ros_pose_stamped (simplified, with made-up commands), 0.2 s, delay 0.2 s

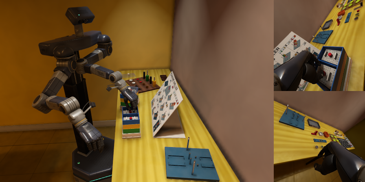R 544 -536 175, 9 -1 -100, 98 -16 9, 12, tips 15 28 124, 15 66 125, 6 43 74, -10 40 66, -22 39 60. L 506 -141 145, 9 -2 -100, -98 16 -9, 6, tips 14 -33 122, 15 -67 125, 6 -43 74, -10 -40 66, -21 -39 59. Base. Camera 998 -1000 795, -41 79 -46, 89 45 -2
right_pose: {position: {x: 0.5436, y: -0.5362, z: 0.1751}, orientation: {x: 0.761, y: 0.647, z: 0.028, w: 0.032}}
right_gripper: {position: 0.0118}
right_thumb: {thumb_x: 0.0151, thumb_y: 0.0276, thumb_z: 0.1243}
right_index: {index_x: 0.0149, index_y: 0.0658, index_z: 0.1253}
right_middle: {middle_x: 0.0061, middle_y: 0.0432, middle_z: 0.0744}
right_ring: {ring_x: -0.0098, ring_y: 0.0405, ring_z: 0.0657}
right_little: {little_x: -0.0216, little_y: 0.0387, little_z: 0.0596}
left_pose: {position: {x: 0.5062, y: -0.1408, z: 0.1452}, orientation: {x: -0.649, y: 0.760, z: -0.034, w: 0.027}}
left_gripper: {position: 0.0063}
left_thumb: {thumb_x: 0.0144, thumb_y: -0.0334, thumb_z: 0.1221}
left_index: {index_x: 0.0150, index_y: -0.0665, index_z: 0.1254}
left_middle: {middle_x: 0.0062, middle_y: -0.0430, middle_z: 0.0741}
left_ring: {ring_x: -0.0098, ring_y: -0.0403, ring_z: 0.0659}
left_little: {little_x: -0.0210, little_y: -0.0388, little_z: 0.0594}
base: {forward: 0.0000, left: 0.0000, turn_left: 0.000}

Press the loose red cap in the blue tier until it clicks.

right_pose: {position: {x: 0.5464, y: -0.5371, z: 0.1735}, orientation: {x: 0.761, y: 0.647, z: 0.027, w: 0.031}}
right_gripper: {position: 0.0122}
right_thumb: {thumb_x: 0.0149, thumb_y: 0.0270, thumb_z: 0.1248}
right_index: {index_x: 0.0154, index_y: 0.0652, index_z: 0.1252}
right_middle: {middle_x: 0.0060, middle_y: 0.0433, middle_z: 0.0746}
right_ring: {ring_x: -0.0099, ring_y: 0.0409, ring_z: 0.0651}
right_little: {little_x: -0.0214, little_y: 0.0386, little_z: 0.0597}
left_pose: {position: {x: 0.5075, y: -0.1392, z: 0.1293}, orientation: {x: -0.649, y: 0.760, z: -0.028, w: 0.026}}
left_gripper: {position: 0.0176}
left_thumb: {thumb_x: 0.0154, thumb_y: -0.0215, thumb_z: 0.1262}
left_index: {index_x: 0.0154, index_y: -0.0664, index_z: 0.1254}
left_middle: {middle_x: 0.0061, middle_y: -0.0431, middle_z: 0.0744}
left_ring: {ring_x: -0.0099, ring_y: -0.0398, ring_z: 0.0662}
left_little: {little_x: -0.0207, little_y: -0.0388, little_z: 0.0594}
base: {forward: 0.0003, left: 0.0000, turn_left: 0.000}
